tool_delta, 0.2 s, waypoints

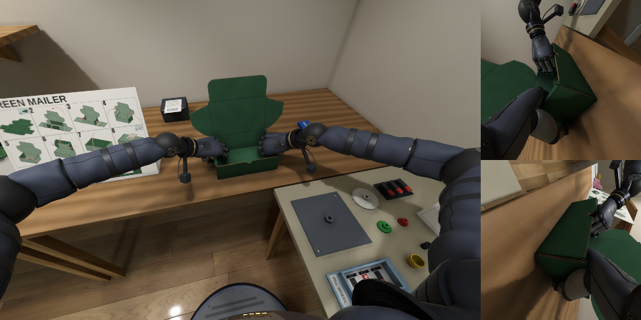R 115 494 508, -4 75 66, -99 8 -15, 7, tips 17 35 124, 21 57 124, 4 58 124, -12 59 121, -27 60 109. L -93 494 460, 4 91 42, -94 17 -28, 26, tips 15 -31 123, 21 -71 125, 4 -72 125, -12 -71 122, -28 -69 109. Base. Head -11 47. Camera 514, 0 73 68, 100 0 0

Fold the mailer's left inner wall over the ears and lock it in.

R505499506501499500493t500509497i500498500m500500500r500501500l500500500 L499500501500500500484t501491498i500507499m500505499r500502500l500501500 B500500500
